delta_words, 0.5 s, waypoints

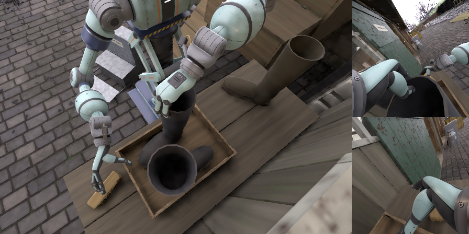R -224 666 36, 68 44 -59, -68 5 -74, 96, tips 15 -22 118, 20 112 121, 4 117 119, -12 117 116. L -37 444 220, -18 95 -25, 71 30 63, 0, tips 15 -40 123, 22 -50 126, 6 -50 124, -12 -47 122. Camera 809, 0 92 40, 100 0 0

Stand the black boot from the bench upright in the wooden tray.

R right 0t500500500i500503497r500500501 L right 22 up 18 away 10 tipaway 1 cw 10 tipright 1t508461477i496528484m499511494r500500500
